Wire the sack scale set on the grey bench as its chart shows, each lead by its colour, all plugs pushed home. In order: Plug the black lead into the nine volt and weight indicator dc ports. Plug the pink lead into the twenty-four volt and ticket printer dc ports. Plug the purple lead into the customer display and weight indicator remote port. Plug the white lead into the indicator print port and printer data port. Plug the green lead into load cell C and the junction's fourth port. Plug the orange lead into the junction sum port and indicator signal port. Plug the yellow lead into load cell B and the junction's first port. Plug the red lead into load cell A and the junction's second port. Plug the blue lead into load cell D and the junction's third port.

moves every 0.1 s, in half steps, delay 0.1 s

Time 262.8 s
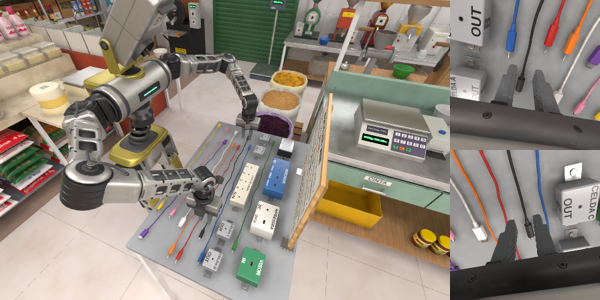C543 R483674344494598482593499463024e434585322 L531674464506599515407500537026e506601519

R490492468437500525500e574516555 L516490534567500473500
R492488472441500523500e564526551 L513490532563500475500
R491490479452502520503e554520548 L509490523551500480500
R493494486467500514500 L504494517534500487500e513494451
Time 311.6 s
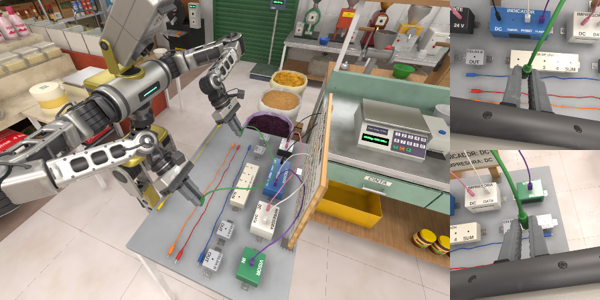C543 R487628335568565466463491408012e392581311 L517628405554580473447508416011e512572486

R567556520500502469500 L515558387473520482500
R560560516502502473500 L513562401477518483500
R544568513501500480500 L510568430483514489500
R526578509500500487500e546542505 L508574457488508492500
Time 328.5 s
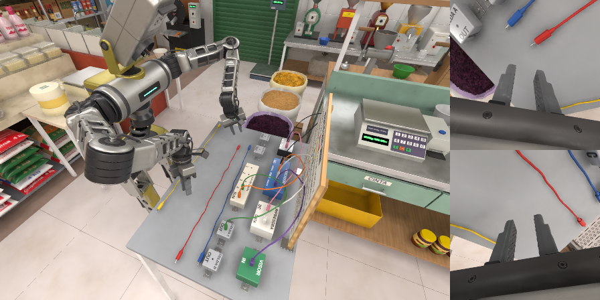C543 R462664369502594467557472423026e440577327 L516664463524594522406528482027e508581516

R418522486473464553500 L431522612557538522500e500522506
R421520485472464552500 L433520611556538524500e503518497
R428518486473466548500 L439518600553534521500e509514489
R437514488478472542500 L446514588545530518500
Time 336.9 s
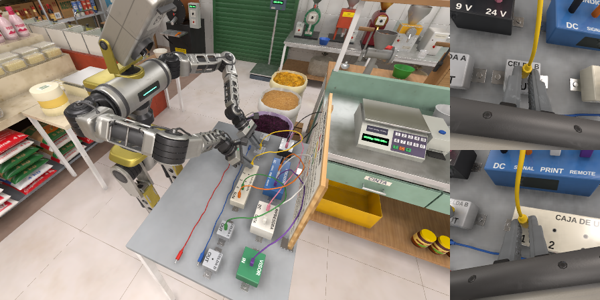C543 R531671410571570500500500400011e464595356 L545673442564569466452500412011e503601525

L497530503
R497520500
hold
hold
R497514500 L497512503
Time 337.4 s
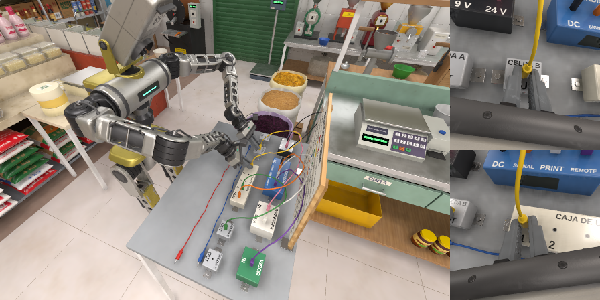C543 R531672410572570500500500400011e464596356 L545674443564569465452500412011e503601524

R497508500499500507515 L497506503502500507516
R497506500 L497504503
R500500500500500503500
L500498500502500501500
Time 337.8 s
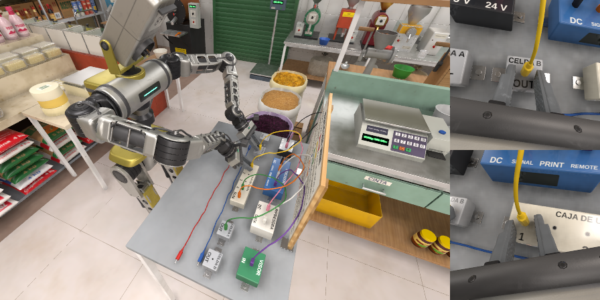C543 R531673410570572500500500400026e464595356 L545674443562571466452500412027e503601524

R500498500 L500498500
R494490500e502486501 L495490503
R482476500 L485478508500500497500
R464460496498498499500 L469460515501502498500
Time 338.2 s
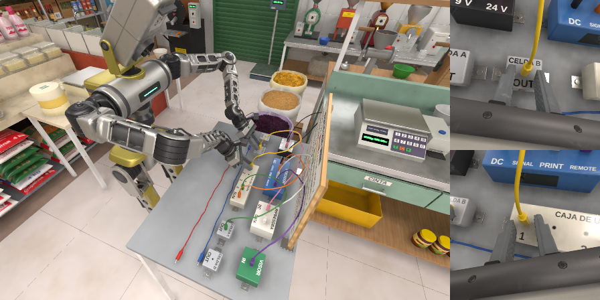C543 R530672410570572500500500400026e464594356 L544673443562571466452500412027e503600525

R451448487496496502500 L460448519504504498500
R441454468491492511500e477436462 L459452518516512503500
R436466446483486523500 L461466515528520508500
R434486420476478535500 L469484508541528514500
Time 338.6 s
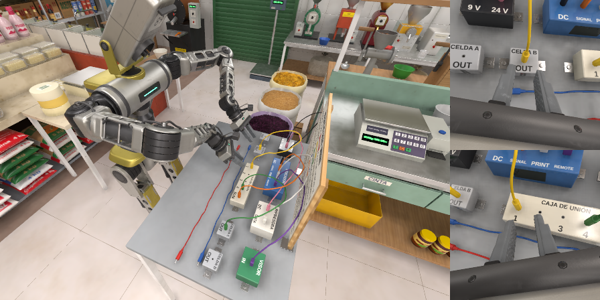C543 R519662405566575499505495400026e461584350 L536663447559574468447507416027e499596531

R431502402471472544500 L475498505550534519500
R429508392470470548500e452458449 L478504505556538521500e531450448
R428508390469468549500e450488442 L479504506557538519500
R428508390467468551500e454506446 L479504506557538519500
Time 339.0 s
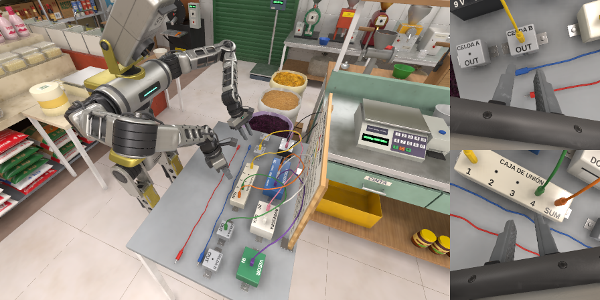C543 R504661385541591493528480406026e451571340 L530662449543589486425526439027e503587525

R430510388466468550500e461512456 L479506506557538522500
R428514387466468550500e466518463 L481510507557538522500
R427516385466470550500e469534463 L481514507556538521500
R428520384467470551500e473542467 L481516507557538519500
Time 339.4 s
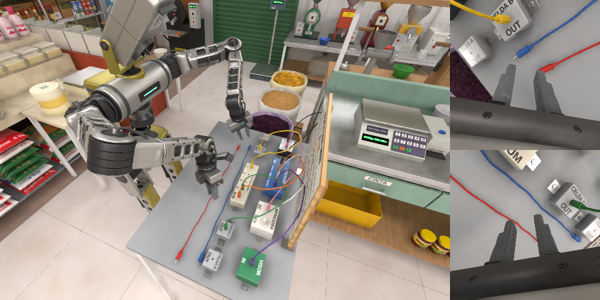C543 R486664358506596473561475424026e440575327 L526664451528594519407531481027e511579505

R431522384467468551500e475546471 L482520509557538519500
R431522384466468550500e477546475 L482522509556538521500
R432520385464470548500e481540482 L484520507556538521500
R439518393467472545500e485530487 L486516507551536517500
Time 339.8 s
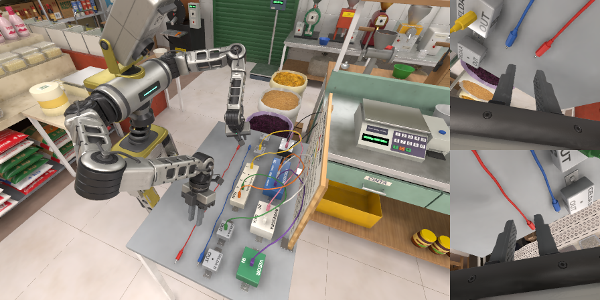C543 R473668337484587453581484443026e435582323 L522668452524585546403520515027e513580489

R445514407474474541500e480534486 L489516507545530515500
R460508430480480530500 L492510504532522512500
R474506457486488520500 L494506500522514508500
R488504480492494509500
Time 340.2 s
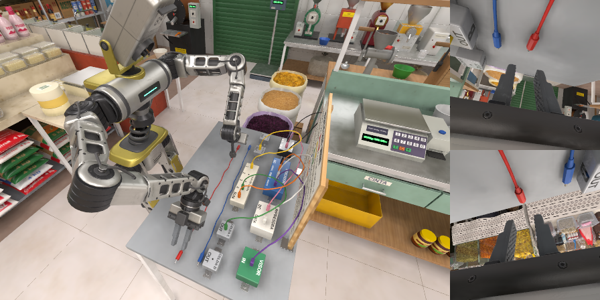C543 R462670319472571435592500460026e431589320 L520670453528570565408501538027e513586472

L500502503502502501500
L500500500
R500500500 L500500500500500500500
hold
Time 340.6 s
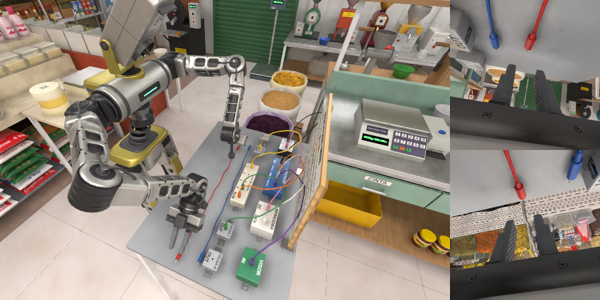C543 R462671318472570434592500461026e431589320 L520671453528570566408500539027e513586472

hold
R500506500 L500506500
R500514500 L500514500
R500524500 L500524500
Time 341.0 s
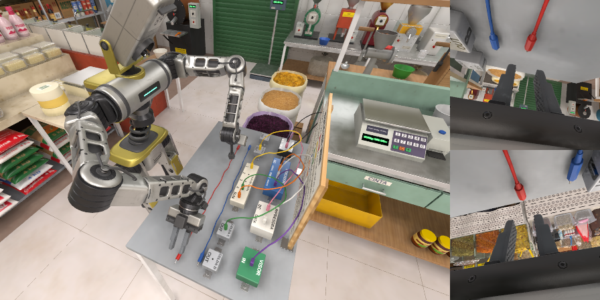C543 R462672318472570434592500461026e431590320 L520672453528570566408500539027e513587472

R503534500 L500534500
R503538500e509532505 L501538498500502500500e501516493
R500536500500502500500e500538503 L500536497e501530493
R500528500 L498528499e500534506
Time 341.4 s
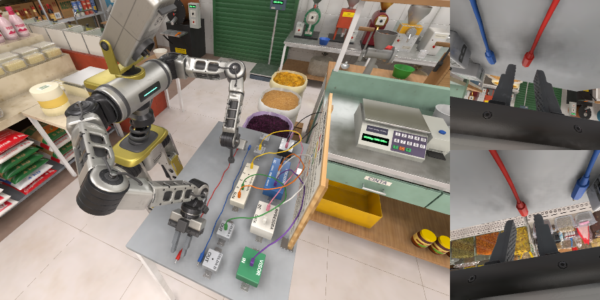C543 R462679318472570434592500461026e433594321 L520679453529570566408500540027e512591470

R500518500 L500518500e501530508
R500508500 L502508501
hold
hold
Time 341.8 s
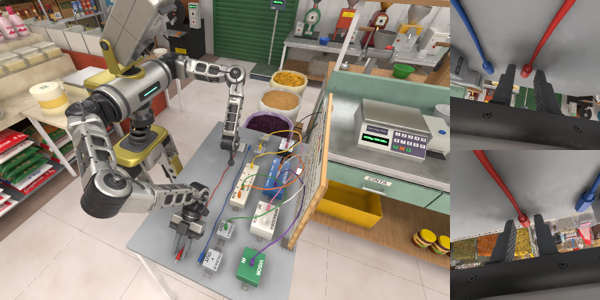C543 R462682318471570434592500460026e433598321 L520682453529570566408500540027e512596471

R500500500500500500473 L500500500500500500473
hold
hold
hold
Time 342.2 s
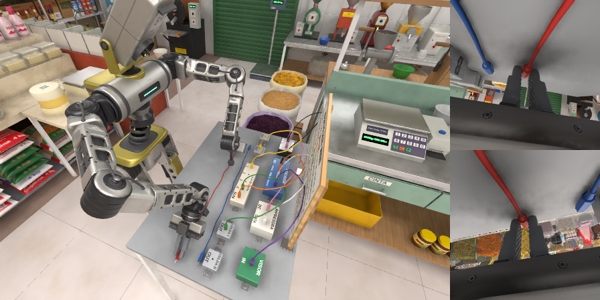C543 R462682318471570434592500460011e433598321 L520682453529570566408500540011e512596471

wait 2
R499484502500506500500 L497484500500492500500
R496464505500514500500 L496466502500484500500
R497442513500526497500 L495442506497472497500
R501426524501538493500 L495424512494462495500
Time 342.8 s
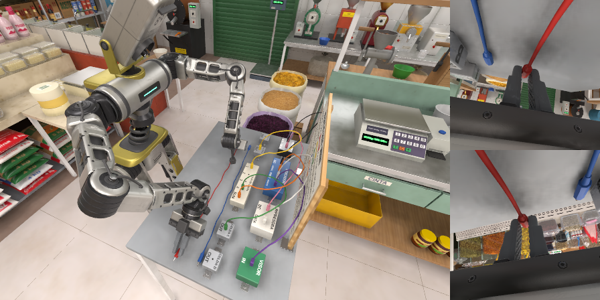C543 R461677319467570437589500454011e432596321 L519677454523570568405500532011e513595472

R506416542500546487500 L497418519491454492500
R512418557499550483500e509466505 L498420524489450488500e504476529
R517424567498552480500e521450515 L500424528486448486500e498452564
R522428573501552477500e524436521 L500428531483448483500e492446572
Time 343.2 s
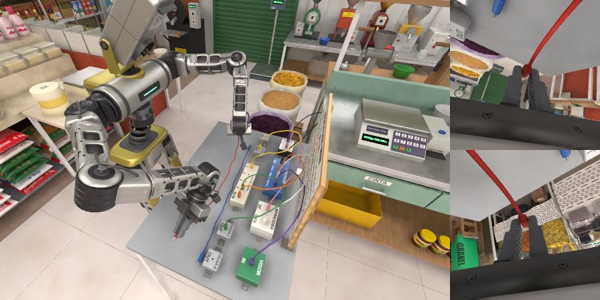C543 R463659329455574450567491427011e432589320 L519660458505574567400509498011e514586482

R522430576499550476500e519440521 L503430531483450483500
R523432578501550474500e515440523 L504432529483450483500
R529438574500546472500e509450518 L506436526480454480500
R533442572502542467500e501456514 L511442525477460478500
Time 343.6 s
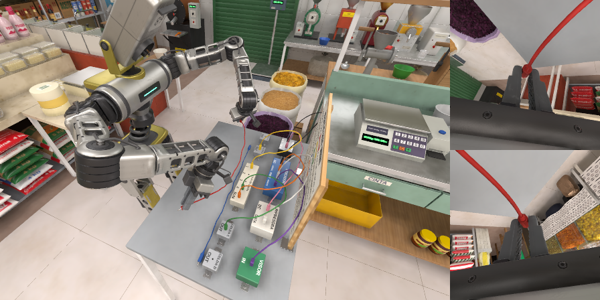C543 R470643347456584469529480406011e437574326 L520643465492584553413519456011e510574503

R538450569502534460500 L519450521471468473500
R545458567500526453500 L526458519467474467500
R549462565500522450500 L530460517466478463500
R551464564500520448500 L531462516466480463500
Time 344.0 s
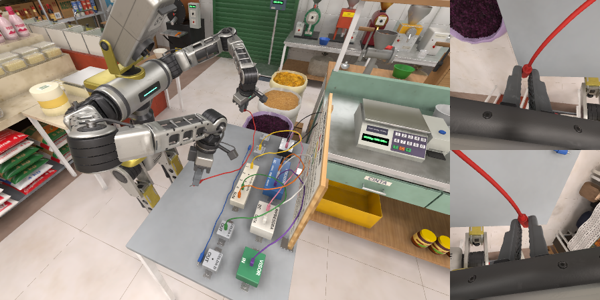C543 R478634360476594476504476403011e437568328 L524634469501594534427524436011e505571516

R552462562500520448500 L533462517464480462500
R552462562500520448500 L533462517464480462500
R554466564500518448500 L534464516464482462500
R559472563501514449500 L538472511466482463500
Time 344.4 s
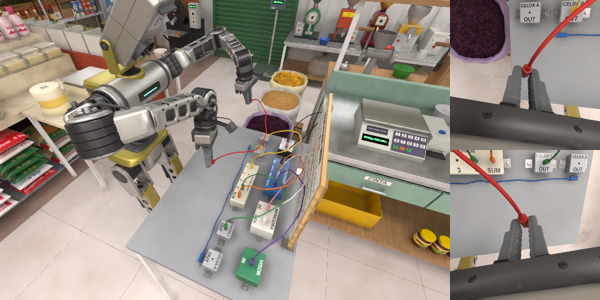C543 R489626373510597476480478404011e438562331 L531626472525596509445522419011e495574533

R569492561503504450500 L545492506466484466500
R580514560505496454500 L552514497469484469500
R590540561506486458500 L560538488471486470500
R597556561507478461500 L565554482472488471500
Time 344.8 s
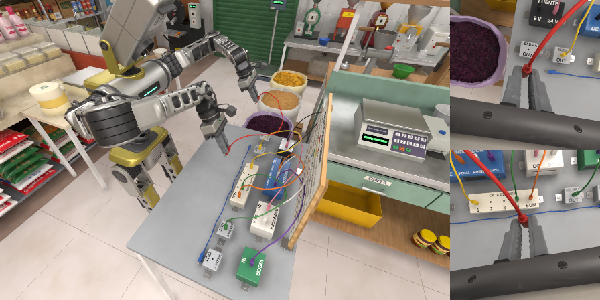C543 R505626387542588477472489405011e444561338 L541626472548587491460512409011e487581543

R593564558507476464500 L562564482475490474500e502516501
R584568550506478468500 L555568484480490478500
R561574536505484475500e534560521 L542572488484492481500
R540578524503490484500e527560518 L525582492489496488500
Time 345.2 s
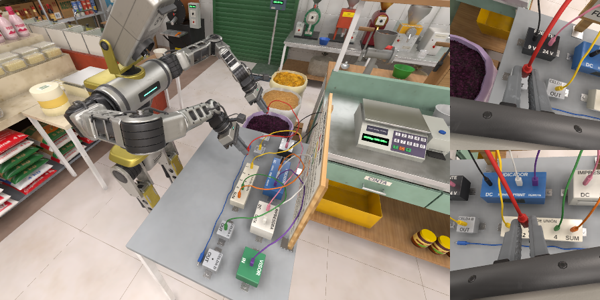C543 R525641399567574491487499401011e456575345 L555641468565574481470502405011e489586543

R521582510e519560511 L511586496
R506584500500498497500e514554509 L503588500
R500580497 L500582500
R498570499 L499574502
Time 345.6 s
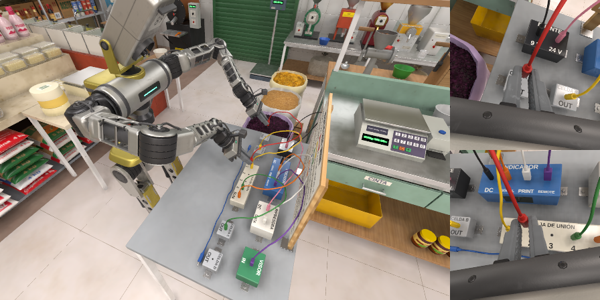C543 R528658400570571493490500401011e459587347 L556659468567572479470500405011e492591539

R498550499 L499554502
R498532499 L500534500
R498516499 L498516499
hold
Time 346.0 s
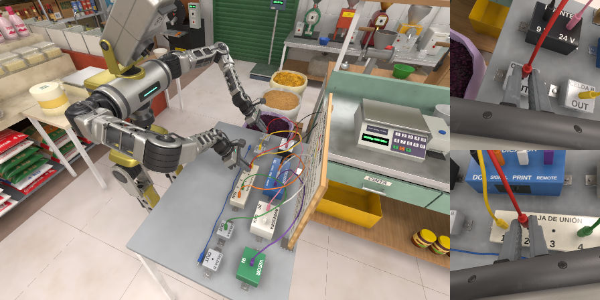C543 R527666400570572493490500401011e460593348 L556668468567572479470500405011e495593537

hold
hold
R500502500 L502504501
R500506500 L502508501
R498510499 L500508500
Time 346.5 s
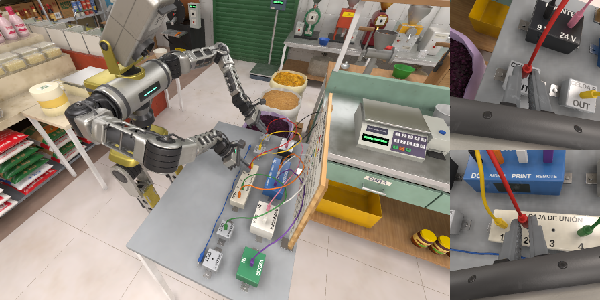C543 R527667400569572493489500401011e460593348 L556669468567572479470500405011e495594537

R498510499 L498508499
R500512500 L500512500
R500514500 L500514500
R500514500e502504504 L500514500
